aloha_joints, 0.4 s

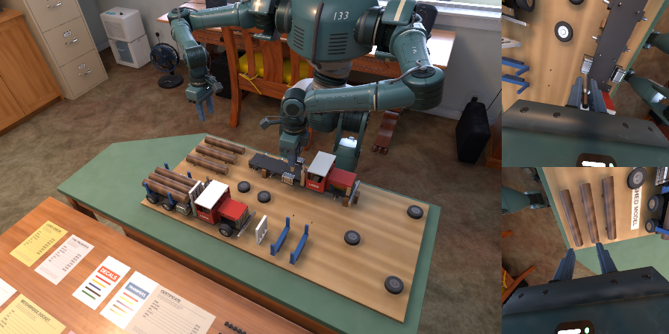R joints 75 71 -80 121 -96 90 -40, 375 -299 188, 0 0 -100, 100 0 0, 40. L joints 89 23 -103 101 -93 77 -7, 423 51 145, 1 0 -100, -100 -8 0, 14. Torso joints 502. Base. Camera 1116 342 845, -61 -39 -69, -49 87 -6
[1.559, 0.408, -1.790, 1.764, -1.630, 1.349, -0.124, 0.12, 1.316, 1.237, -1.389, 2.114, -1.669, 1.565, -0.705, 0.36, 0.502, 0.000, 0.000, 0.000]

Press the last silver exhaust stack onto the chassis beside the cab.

[1.521, 0.552, -1.863, 2.095, -1.774, 1.316, 0.013, 0.06, 1.315, 1.237, -1.390, 2.114, -1.670, 1.564, -0.705, 0.36, 0.502, 0.000, 0.000, 0.000]
